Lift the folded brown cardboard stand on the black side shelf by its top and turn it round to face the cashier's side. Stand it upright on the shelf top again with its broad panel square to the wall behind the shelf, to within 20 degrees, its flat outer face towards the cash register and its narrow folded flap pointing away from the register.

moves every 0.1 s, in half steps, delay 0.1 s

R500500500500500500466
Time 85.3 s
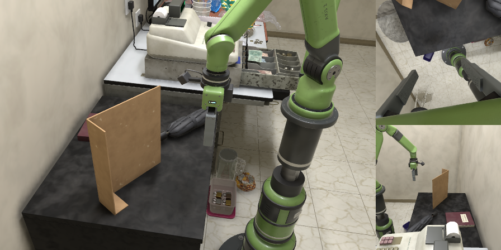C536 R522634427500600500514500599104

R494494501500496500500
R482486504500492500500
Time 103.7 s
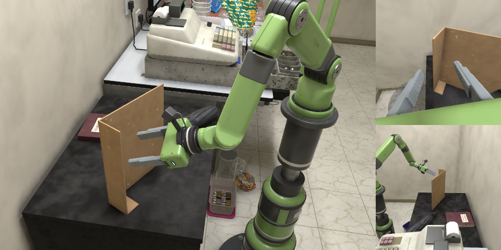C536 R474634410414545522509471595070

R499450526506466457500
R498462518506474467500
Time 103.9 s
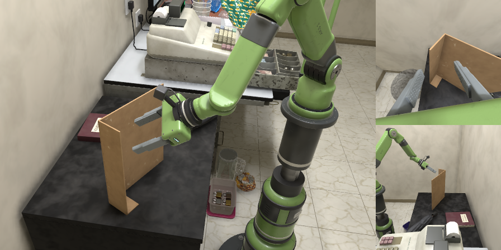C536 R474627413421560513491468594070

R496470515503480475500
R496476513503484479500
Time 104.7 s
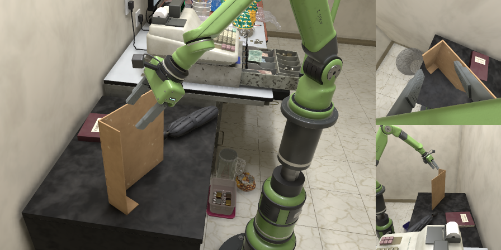C536 R473618419441581500460471587070

R494490519503484479500
R493490523505482477500
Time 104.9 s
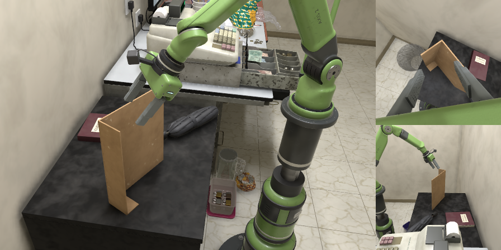C536 R472617421447585498454473585070

R489492528505478473500
R488492530504476469500
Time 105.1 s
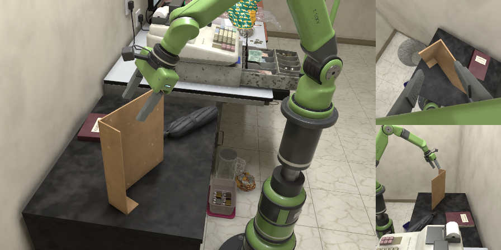C536 R472616423453588496448476582070

R484496534506474467500
R484498534506474469500
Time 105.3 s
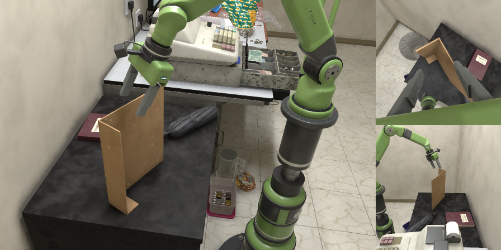C536 R470615426463593494439481577070

R486500534504476471500
R488502532503480475500
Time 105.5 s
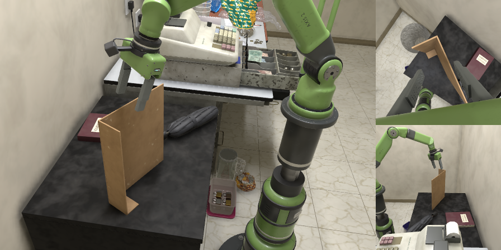C536 R469614429473596493431486571070

R489506528503484479500
R491508523504486483500
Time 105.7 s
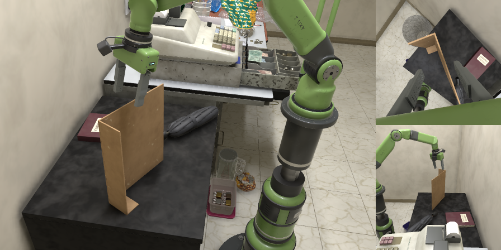C536 R468614432482598492425492566070

R492512519504490485500
R494514517502492488500
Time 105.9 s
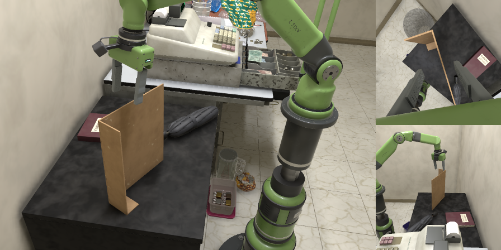C536 R467615435489599492422496562070

R497512508
R499506504500498498500
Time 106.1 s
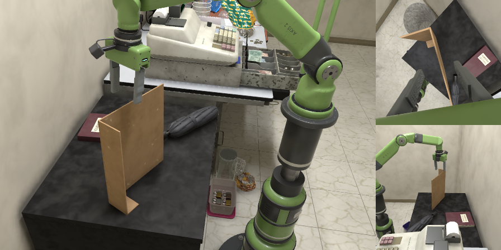C536 R466616436493600493420499560070

hold
hold
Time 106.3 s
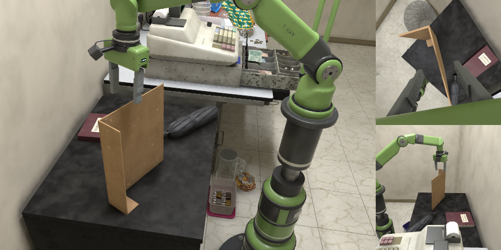C536 R466617437494600493419500559070

hold
R498524498500500500475
R494552499500500500465
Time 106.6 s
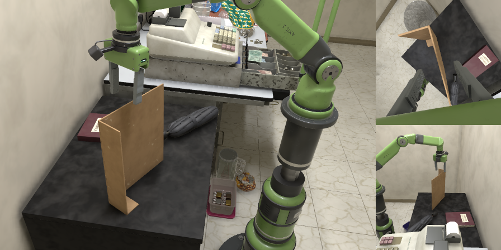C536 R466617437494600493419500559070

R494582497
R493590495500498500467
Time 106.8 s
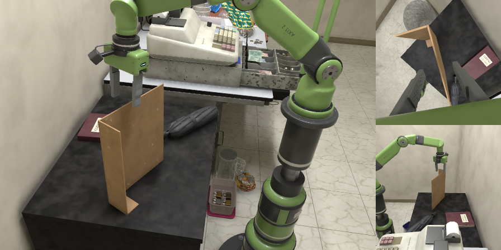C536 R466621437494600493419500559058

R495584493
R495568495500500500485
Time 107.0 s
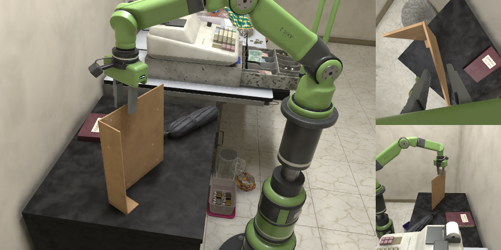C536 R465630436495600493419500559030

R497546496
R500528498
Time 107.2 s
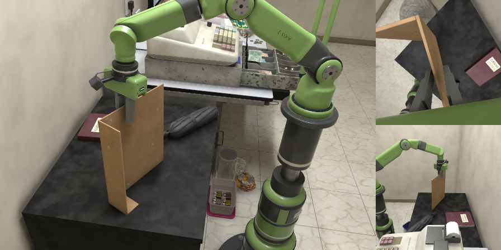C536 R464637436495600493419500559018

R500514498
hold
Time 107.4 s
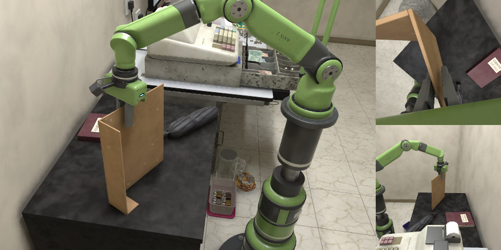C536 R464640435495600493419500559015

hold
R500498500500500500485
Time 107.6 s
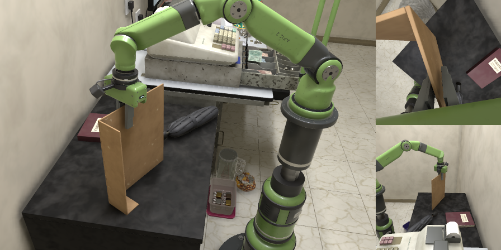C536 R464641435495600493419500559015

hold
hold
hold
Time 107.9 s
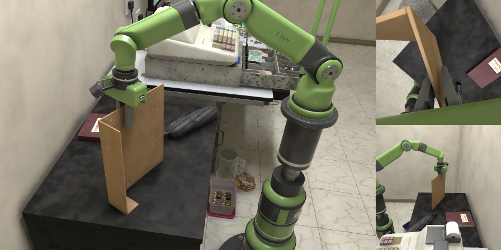C536 R464641435495600493419500559015

hold
hold
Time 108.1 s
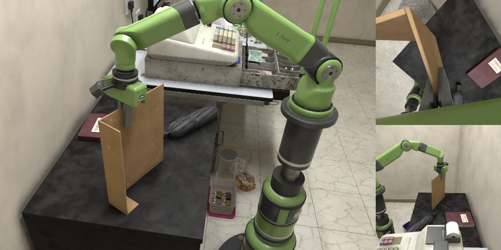C536 R464641435495600493419500559004

hold
hold
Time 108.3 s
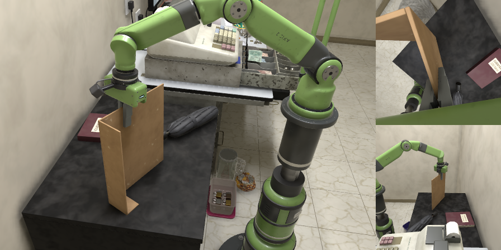C536 R464641435495600493419500559003

R500482500
R500464500
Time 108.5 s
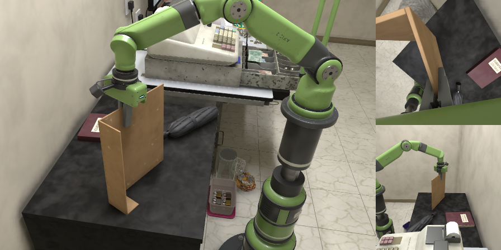C536 R464641435495600493419500559003

R500448500
R500450500
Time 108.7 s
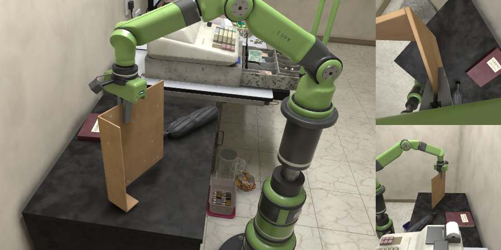C536 R464637435495600493419500559003

R500464500
hold
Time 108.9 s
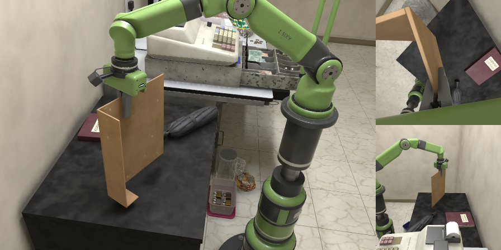C536 R464632435495600493419500559003

hold
R500500500
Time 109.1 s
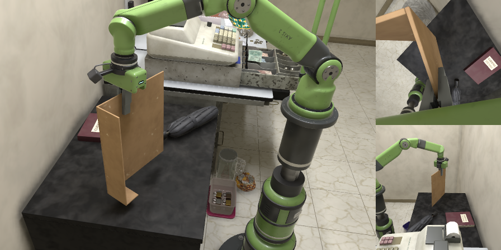C536 R464631435495600493419500559003

hold
R500498500500504500500
R502494502500514500500
R503486504500530500500
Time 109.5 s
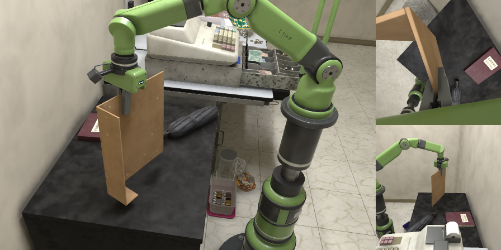C536 R464631435495600493420500559003

R505480507500548500500
R507478509500562500500
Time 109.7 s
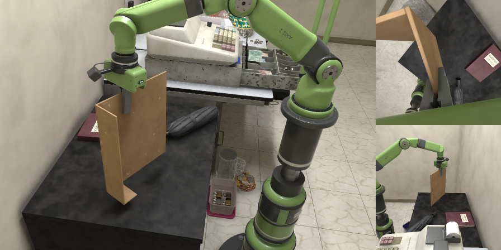C536 R465630436494600493425500566003

R507482509500570500500
R509492509500572500500
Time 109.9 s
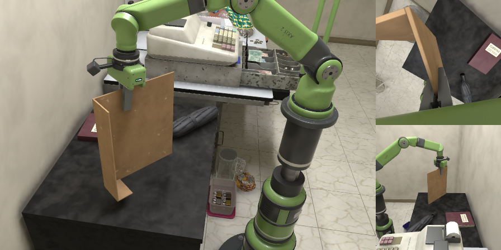C536 R465628437493600495440500580003

R508502511500574500500
R509516511500572500500
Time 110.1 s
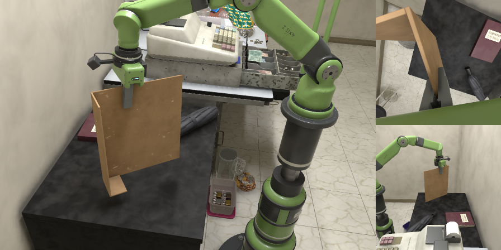C536 R466627437492600497460500592003

R507528509500568500500
R507536507500554500500
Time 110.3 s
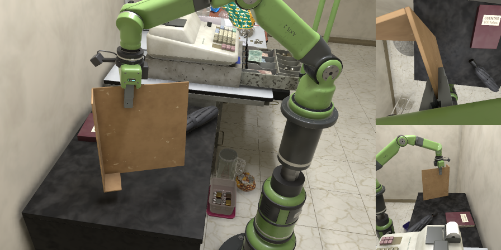C536 R467628439491600499484500599003

R505540505500538500500
R503542504500522500500
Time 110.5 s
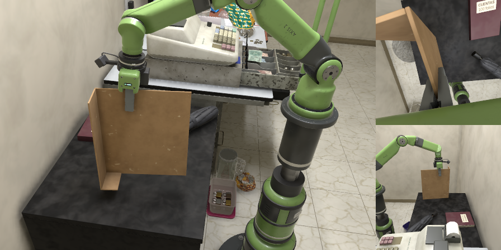C536 R467631439491600501504500600003

R500542502
R500536500
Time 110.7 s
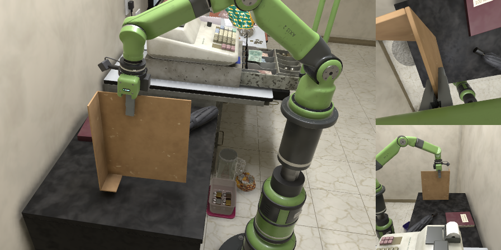C536 R468635440491600501512500599003

R500524500
R500514500
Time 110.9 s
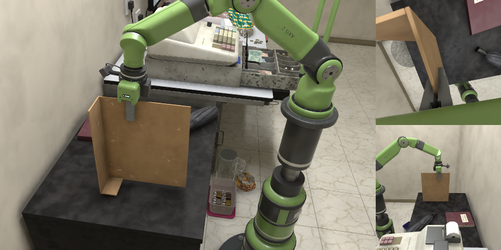C536 R468639440491600502514500599003

hold
hold
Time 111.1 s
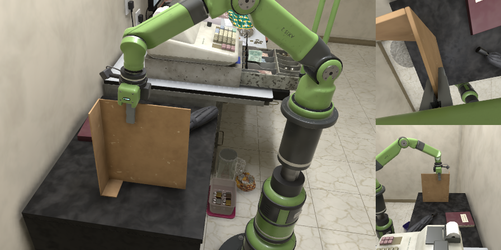C536 R468641440491600502513500599003

R500500500500502500500
hold
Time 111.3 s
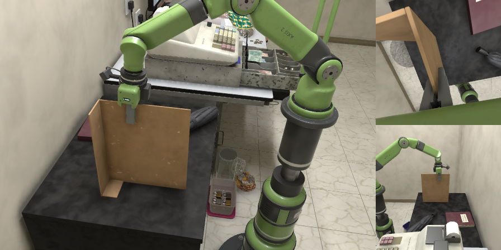C536 R468641440491600501513500599003

hold
R500502500500500500524
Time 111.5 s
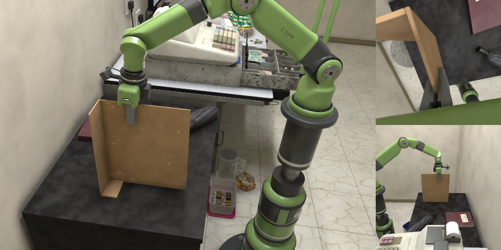C536 R468641440491600501514500599003

hold
hold
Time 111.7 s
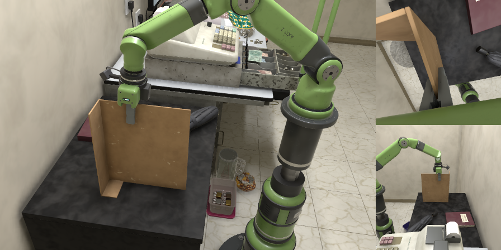C536 R468641440491600501514500599005

hold
hold
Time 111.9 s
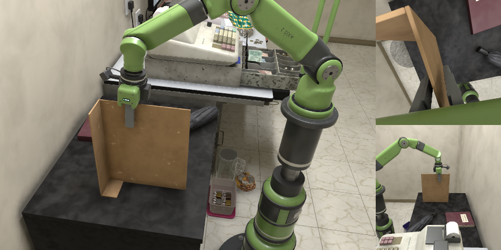C536 R468641440491600501514500599030

hold
R500496500500500500520
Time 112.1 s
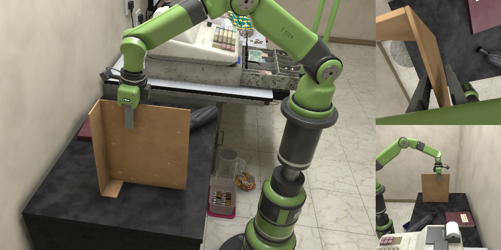C536 R468641440491600501514500599030

R502478500
R504454499500500500533
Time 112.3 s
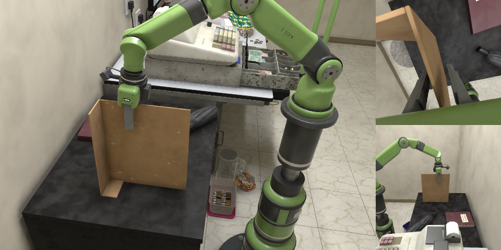C536 R468641440491600501514500599043

R506424499
R508404499500500500530
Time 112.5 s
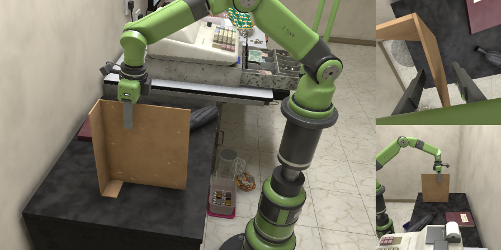C536 R468636440491600501514500599067

R510390499
R512390498500500500526
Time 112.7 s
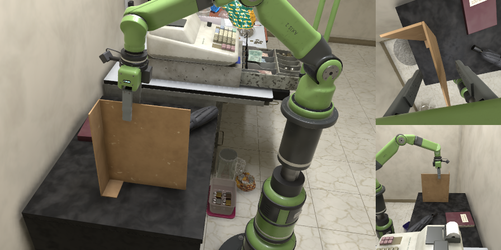C536 R469626440491600501514500599084

R524402501
R537422505
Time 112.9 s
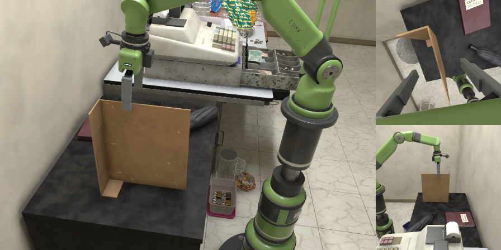C536 R470618439491600501514500599101

R541448507
R535470506
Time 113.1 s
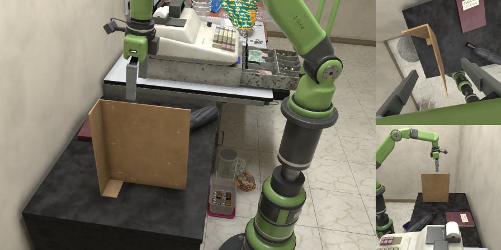C536 R474608440491600501514500599104

R521488503
hold
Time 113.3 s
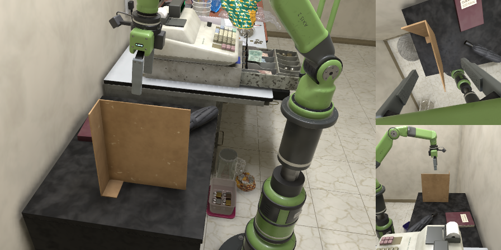C536 R477606440491600501514500599104

hold
hold
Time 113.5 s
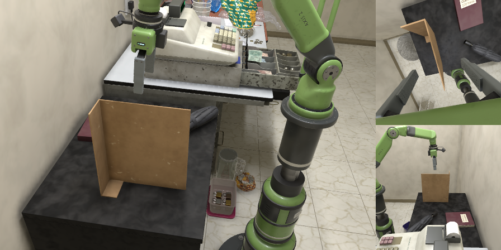C536 R478605440491600501514500599104

hold
hold
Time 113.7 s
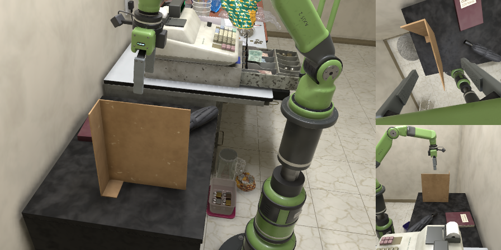C536 R478605440491600501514500599104

hold
hold
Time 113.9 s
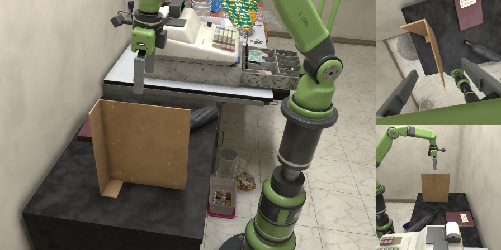C536 R478605441491600501514500599104

hold
hold
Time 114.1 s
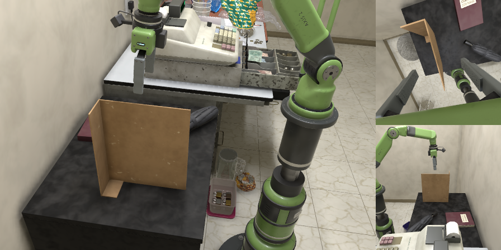C536 R478605441491600501514500599104

done
